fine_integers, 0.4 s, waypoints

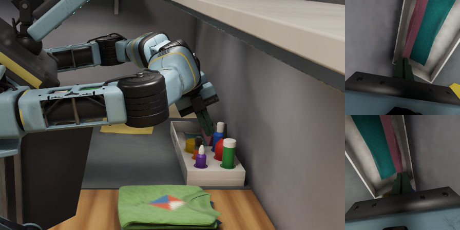R 645 -99 851, 43 -7 -90, 89 -12 44, 2. L 667 39 854, 45 -6 -89, -88 12 -45, 3. Base. Camera 241 -1248 1239, 24 93 -28, 97 -24 5
64492,-9945,85119,20844,18145,4114,214,66653,3942,85448,-18322,21004,-5002,257,0,0,0

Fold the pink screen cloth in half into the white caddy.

61315,-9615,81755,21512,18733,3286,191,63528,4353,82002,-18855,21651,-3996,533,-15,8,2
